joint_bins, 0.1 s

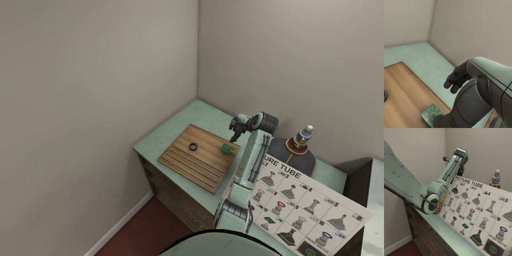R joints 2 29 98 22 -91 -2, 709 95 175, -5 28 -96, 97 24 2, 61, tips 20 16 148, 30 96 150, 8 95 149, -13 48 79. Torso joints 599. Base. Camera 102 34 819, 62 30 -72, 43 -90 0

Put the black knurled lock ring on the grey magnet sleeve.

117 123 130 116 133 131 137 128 129 128 128 128 128 128 128 128 128 128 128 128 128 128 128
